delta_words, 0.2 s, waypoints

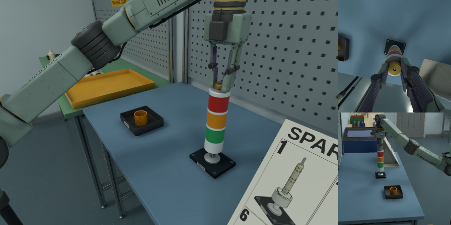R 123 165 452, 0 100 0, 75 0 -66, 26. Base. Camera 429, -1 49 87, 100 2 0

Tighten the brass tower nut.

R right 0 cw 29 close 6 B500500500
